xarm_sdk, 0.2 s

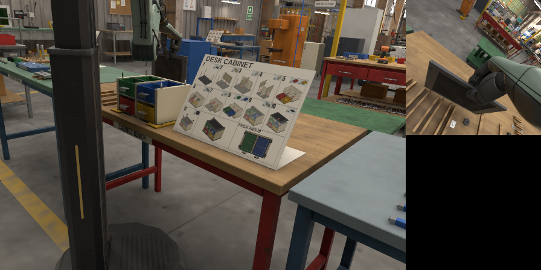R 242 526 1060, 0 0 -100, 81 59 0, 2, tips 21 43 148, 32 65 150, 12 65 149, -13 51 68. Base. Camera 67 -1109 1233, 21 92 -34, 98 -20 6
arm.set_servo_cartesian([242.2, 526.2, 1060.1, -179.9, 0.1, 126.4])
arm.set_gripper_position(18)
arm.move_thumb(20.7, 43.4, 148.0)
arm.move_index(31.8, 64.7, 149.6)
arm.move_middle(11.7, 65.1, 149.0)
arm.move_ring(-13.3, 50.7, 67.9)
base.move(0.0, 0.0, 0.0)

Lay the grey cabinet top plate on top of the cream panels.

arm.set_servo_cartesian([240.3, 524.8, 1086.0, -179.2, -0.1, 132.4])
arm.set_gripper_position(0)
arm.move_thumb(24.5, 80.7, 129.5)
arm.move_index(26.7, 46.7, 140.5)
arm.move_middle(6.2, 47.0, 138.5)
arm.move_ring(-13.2, 50.8, 67.5)
